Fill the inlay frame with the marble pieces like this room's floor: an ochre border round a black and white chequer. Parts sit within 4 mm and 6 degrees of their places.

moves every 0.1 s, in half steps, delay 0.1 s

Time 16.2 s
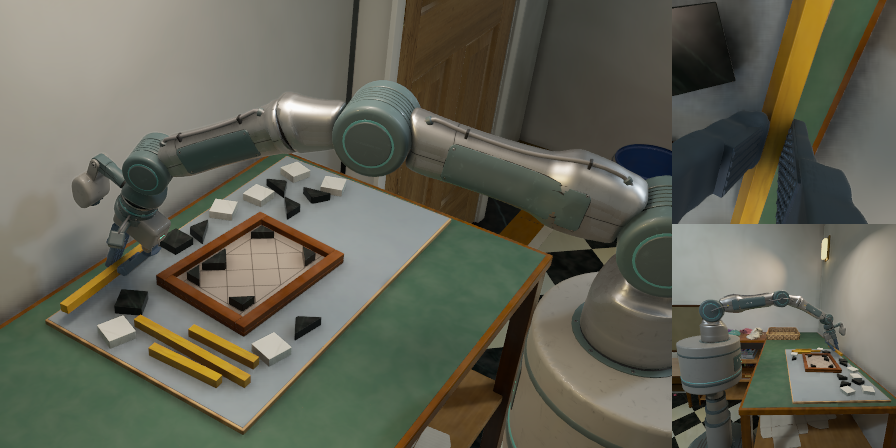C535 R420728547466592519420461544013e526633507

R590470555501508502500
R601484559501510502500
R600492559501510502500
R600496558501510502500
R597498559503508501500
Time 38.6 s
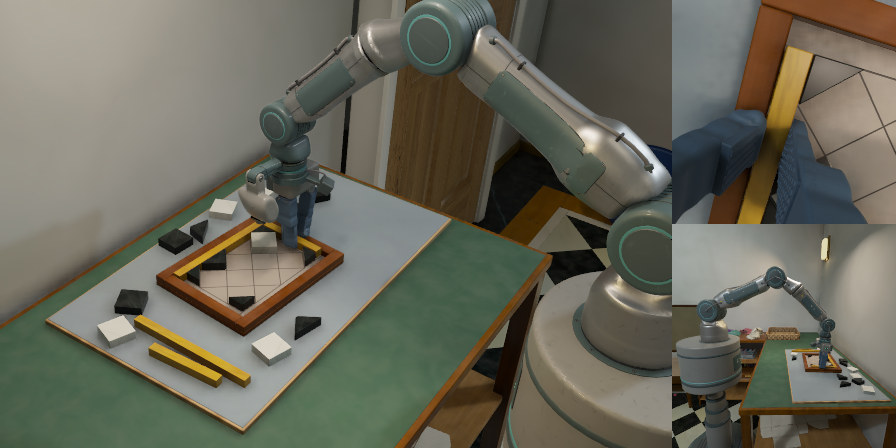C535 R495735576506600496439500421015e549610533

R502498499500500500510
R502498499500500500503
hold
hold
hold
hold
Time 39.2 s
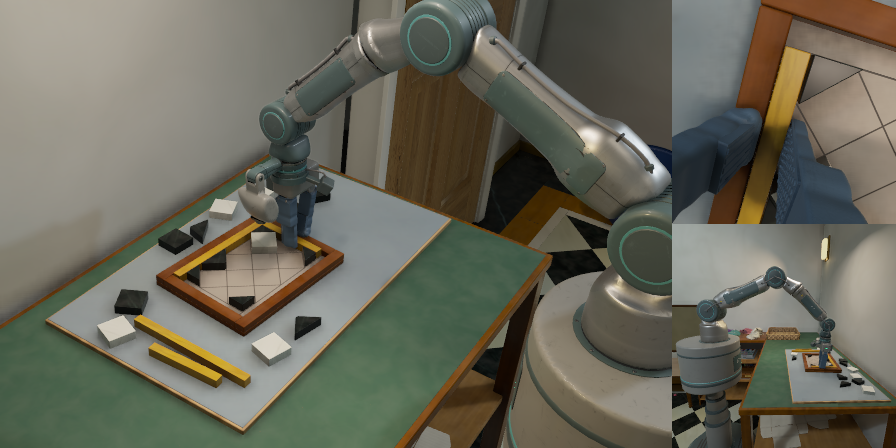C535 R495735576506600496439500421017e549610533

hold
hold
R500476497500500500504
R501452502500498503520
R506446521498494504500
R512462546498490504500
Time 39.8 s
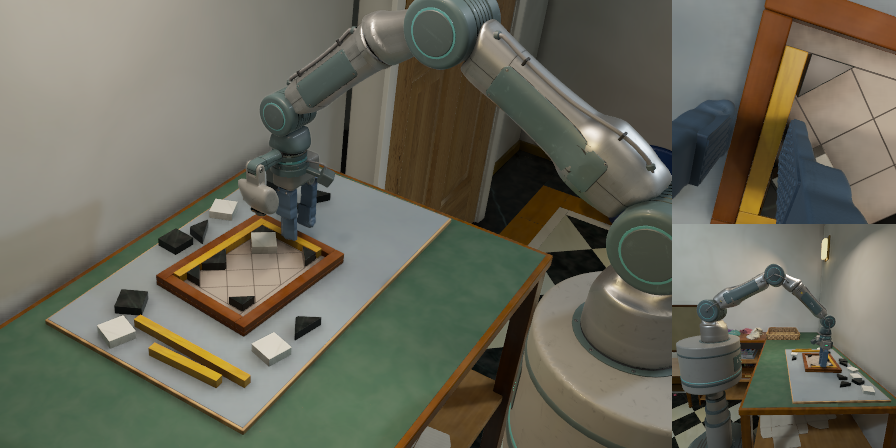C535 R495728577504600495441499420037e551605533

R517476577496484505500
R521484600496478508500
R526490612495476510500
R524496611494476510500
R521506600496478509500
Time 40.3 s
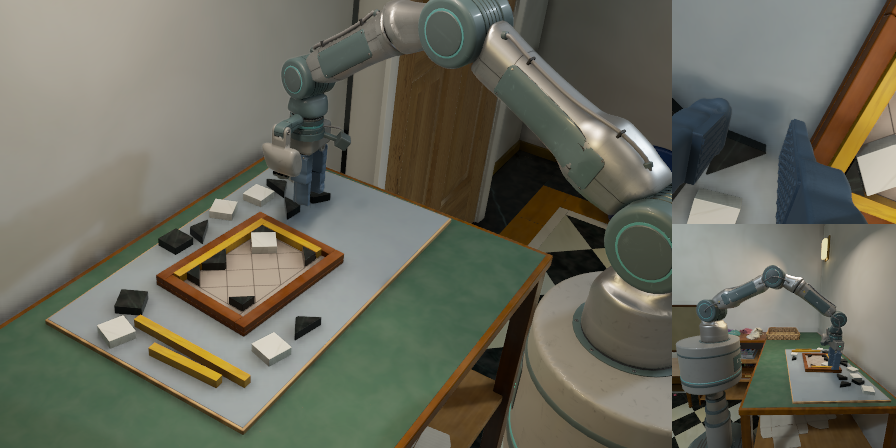C535 R500724599499600492455492411037e556611543

R518516584496480506500
R514528559498486505500
R509534535499492503500
R505524515501496502500
R501508502
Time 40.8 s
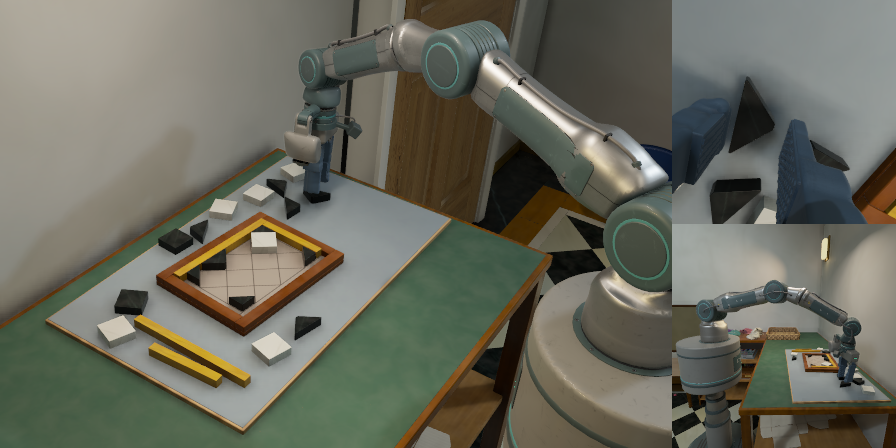C535 R504731617496599488468487406037e560631555

hold
hold
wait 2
R501508497
R501520497
R501524497
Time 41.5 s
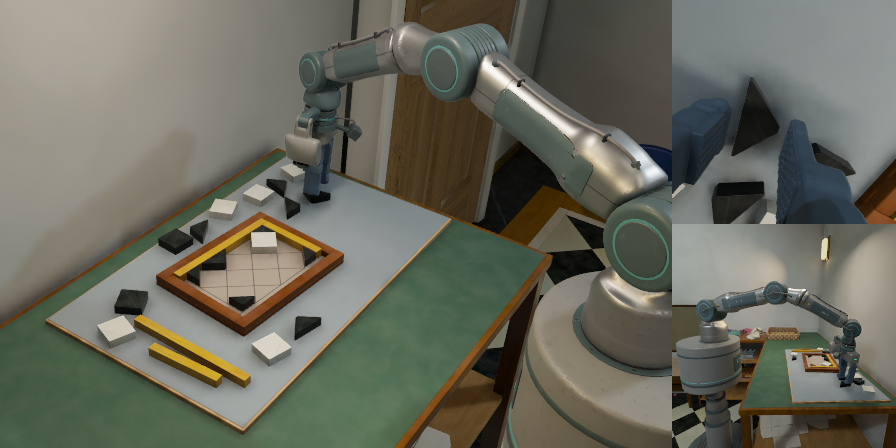C535 R504733617495599488468487406037e560632555

R501518497
R501510497
R502504499
hold
hold
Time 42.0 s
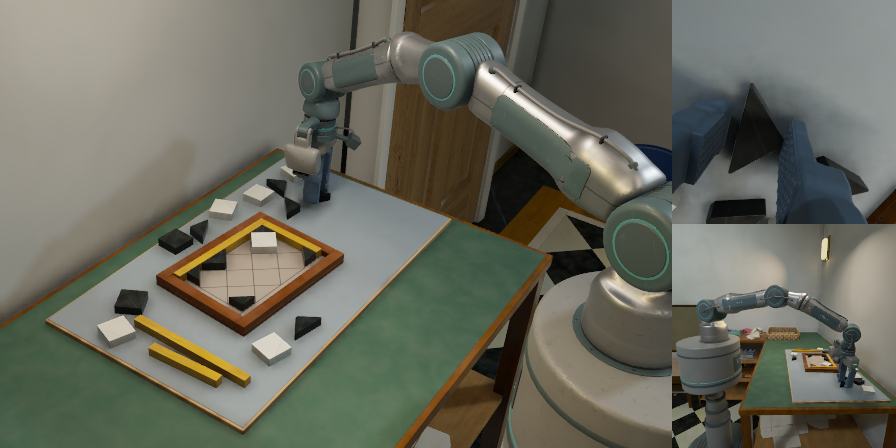C535 R503737617496599488468487406037e560634556

R501496497500500500484
hold
hold
hold
hold
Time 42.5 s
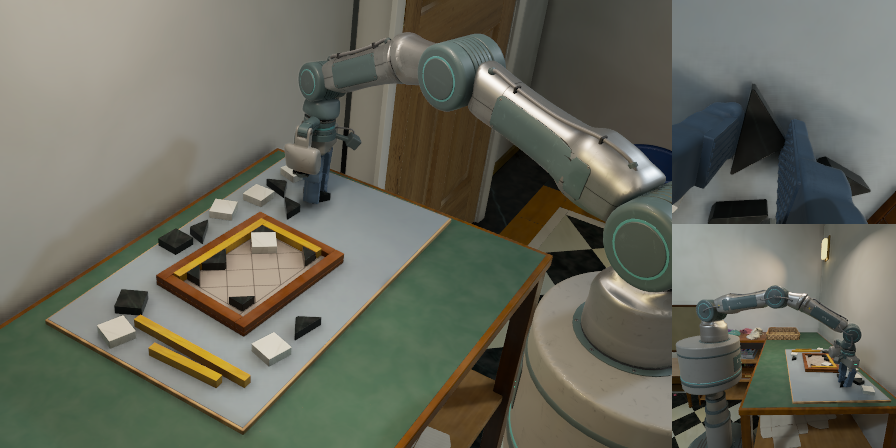C535 R504737618496599488468487406028e560635556

hold
hold
R501496496500500500504
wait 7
R502496495
hold
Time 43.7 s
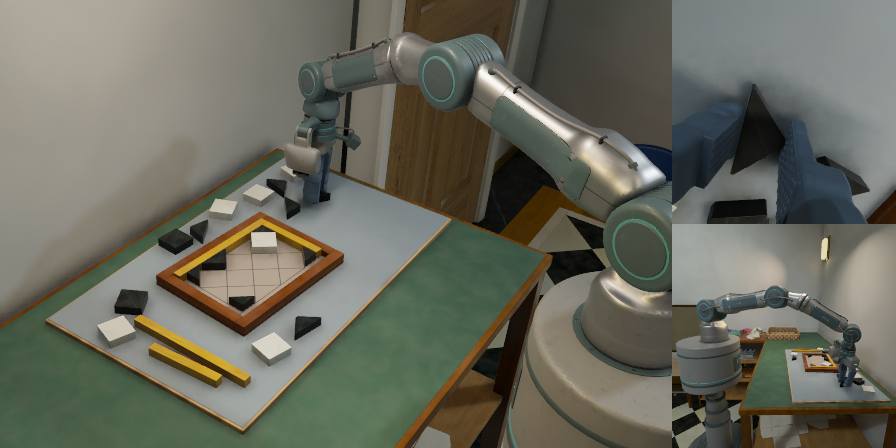C535 R503737618496599488468487406028e560635556

hold
hold
R501472497
R500448494
R494436470501506502500
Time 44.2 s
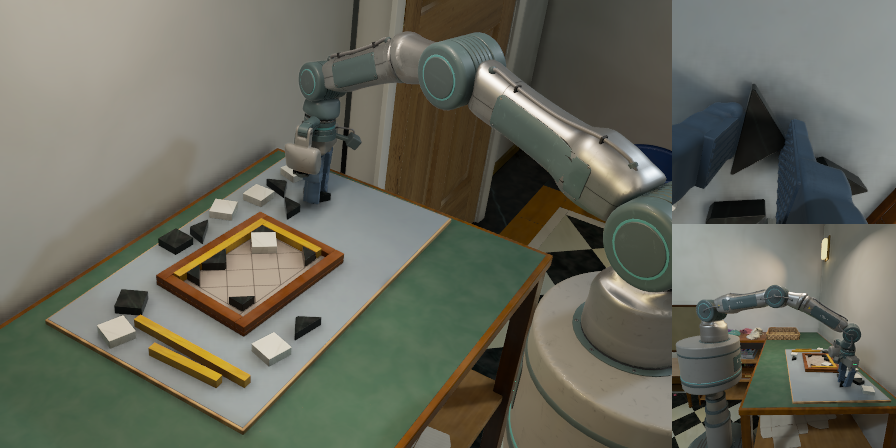C535 R503734617495599488468487406028e560631555

R486444441500510500500
R473454408500516500500
R464468383499522498500
R460484369497524499500
R462494370497524499500
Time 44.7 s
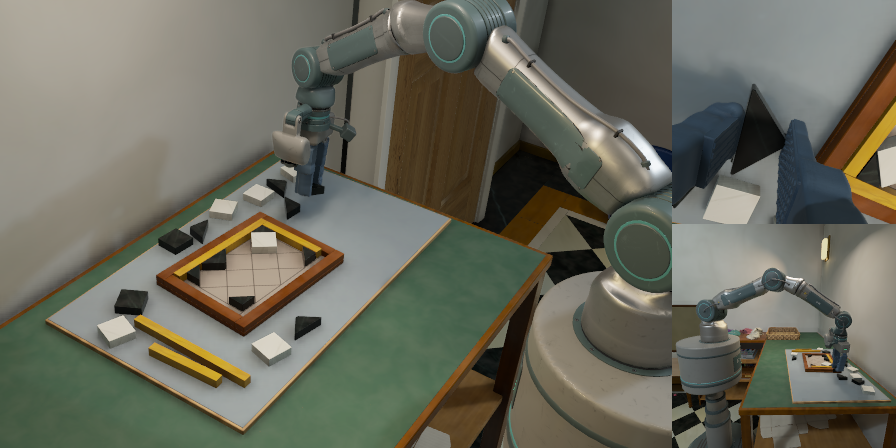C535 R498723600494599489457488410028e558613546

R467504382498522501500
R471512399498520501500
R480522428498514501500
R488528455498508501500
R496520478
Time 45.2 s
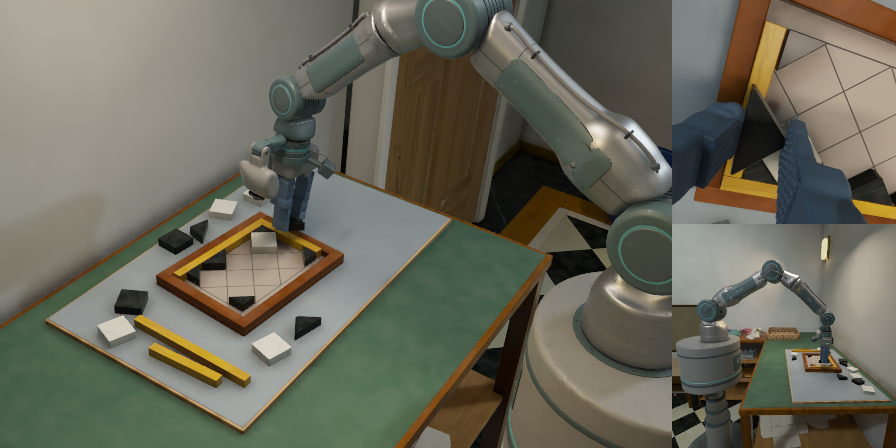C535 R490726573492599490442487420028e553603533

hold
hold
hold
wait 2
R501498502
hold
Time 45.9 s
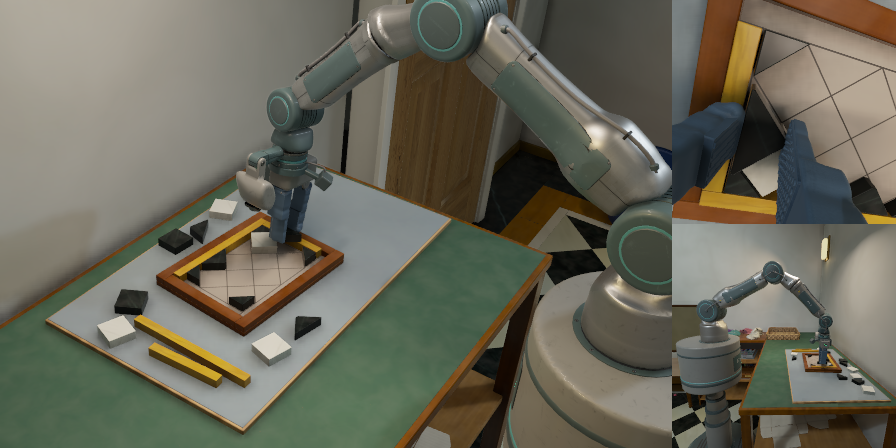C535 R489729570492599489441486421028e552604532

hold
R502498499
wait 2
R502504499
R500510500500500500509
R499514498
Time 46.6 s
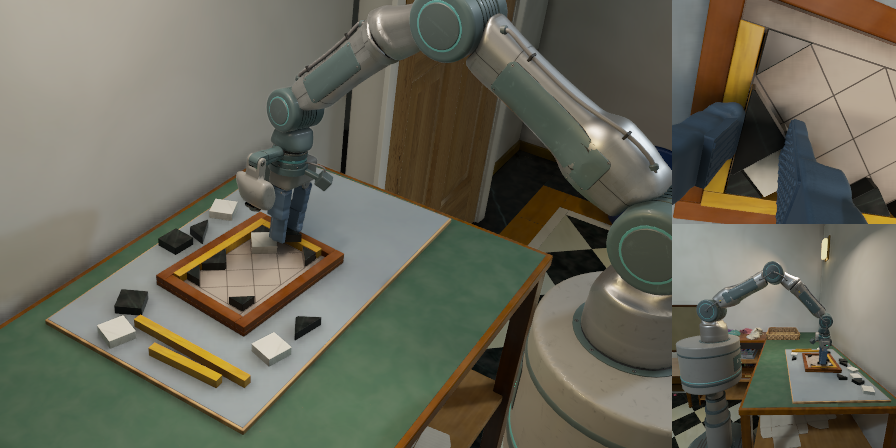C535 R489729571492599489441486421028e551604532

R498510497
R499506496
R500502497500500500510
R502500499500500500503
hold
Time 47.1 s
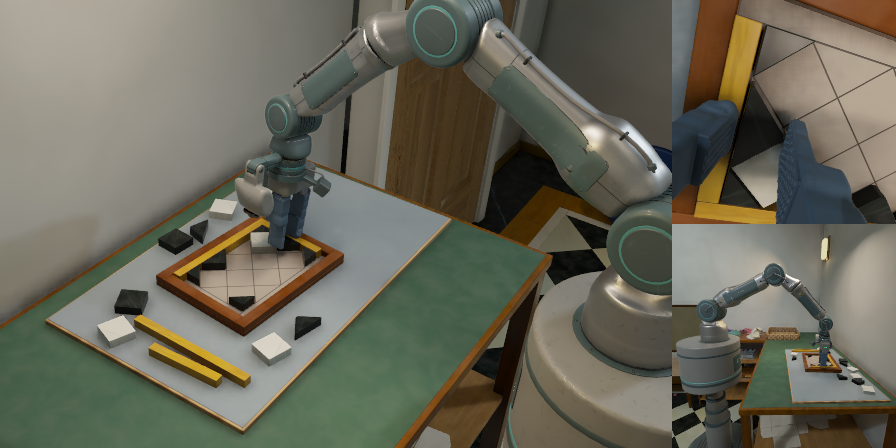C535 R488732570492599489441486421039e550606533

hold
hold
hold
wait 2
R500486497500500500503
R499472498500498500505
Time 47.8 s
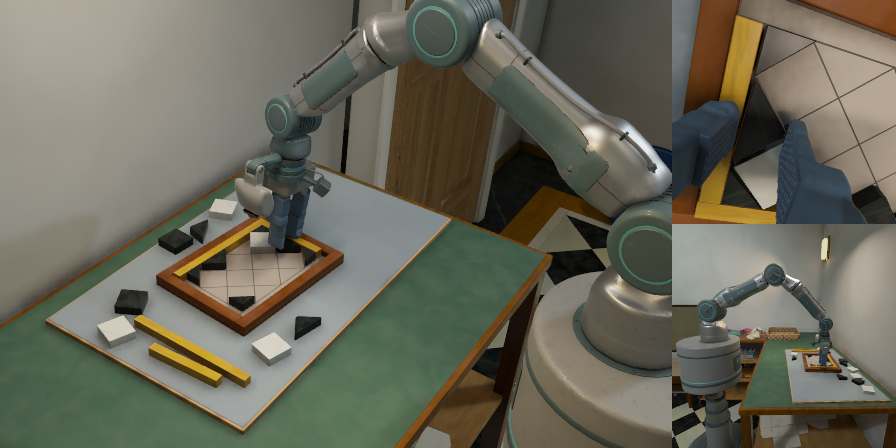C535 R489732571492599489441486421032e550606533

R490464503500482497500
R480466510499460496500
R465474516500436493500
R455482523500418488500
R451490524504408488500
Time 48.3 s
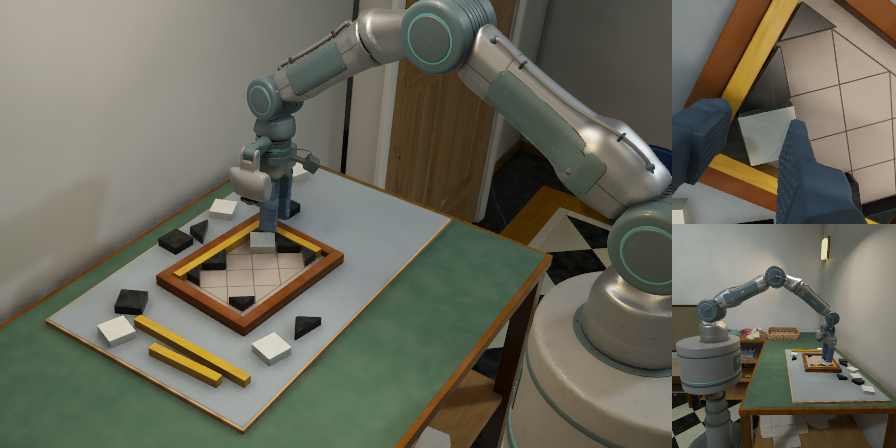C535 R483725573500599487470488405037e548609532

R452496523506406488500
R451496522509406490500
R451496524511408491500
R451496525512408493500
R454496526512408493500
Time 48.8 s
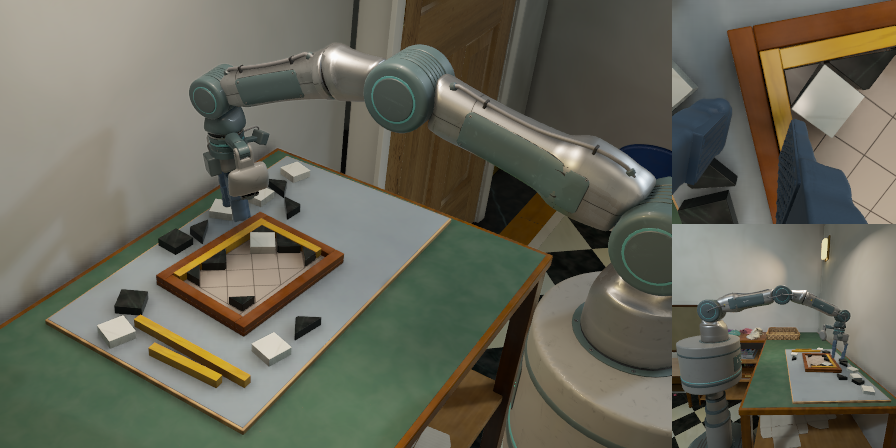C535 R470724580515599501550493414037e538631530

R454496524513406495500
R455498523514408500500
R458504520514416502500
R464512518511428504500
R475524512507448502500
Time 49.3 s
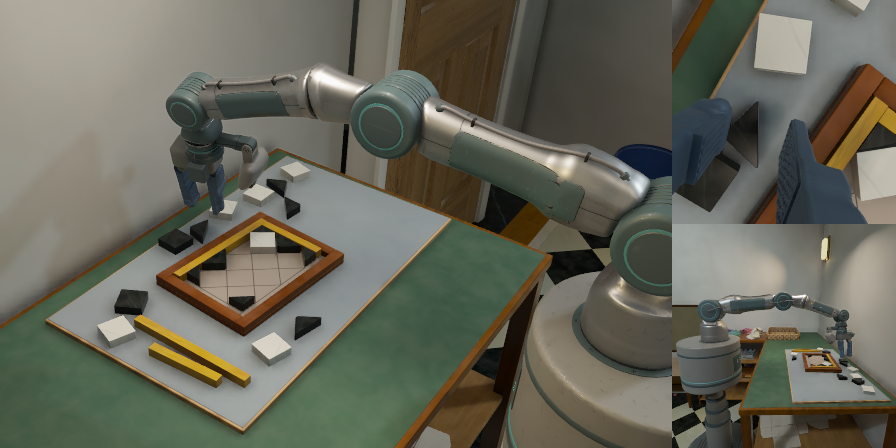C535 R457724586508597523597498475037e533640526

R485526509505468503500
R496518502504486502500
R502502500502496502500
hold
R504496500
